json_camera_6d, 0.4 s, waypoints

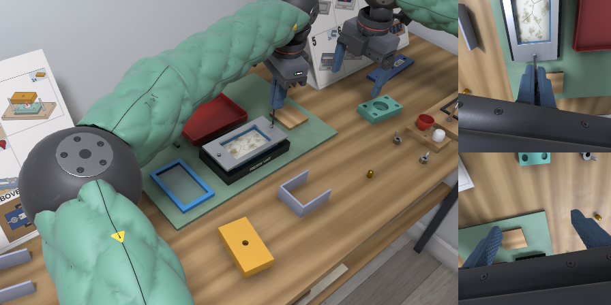R 281 -164 942, -6 71 70, 63 58 -52, 100. L 100 -107 892, -6 71 70, -37 -67 64, 4. Base. Camera 667, 6 -71 -70
{"right": {"position": [0.281, -0.164, 0.942], "rotation": [0.774, -0.411, 0.482, 0.630, 0.575, -0.521], "gripper": 0.100}, "left": {"position": [0.100, -0.107, 0.892], "rotation": [-0.928, 0.219, -0.303, -0.369, -0.670, 0.644], "gripper": 0.004}, "base": [0.000, 0.000, 0.000]}

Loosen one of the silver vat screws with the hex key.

{"right": {"position": [0.280, -0.164, 0.943], "rotation": [0.774, -0.411, 0.482, 0.630, 0.575, -0.522], "gripper": 0.100}, "left": {"position": [0.099, -0.106, 0.892], "rotation": [-0.868, -0.386, 0.314, 0.494, -0.590, 0.639], "gripper": 0.000}, "base": [0.000, 0.000, 0.000]}
